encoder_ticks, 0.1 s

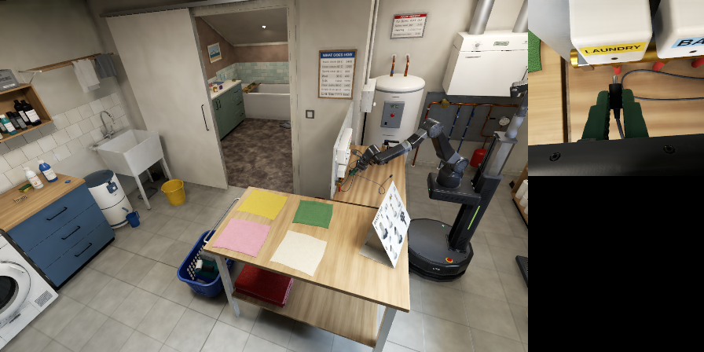R joints -37 49 57 -24 50 48, 719 334 178, 52 0 -85, 1 -100 0, 13. Torso joints 456. Base. Camera 601 1948 1252, 37 -74 -56, -92 -39 -9
1628,2609,2697,1774,2618,2597,13,456,0,0,2048

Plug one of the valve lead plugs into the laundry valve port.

1629,2610,2696,1773,2617,2599,0,456,0,0,2048
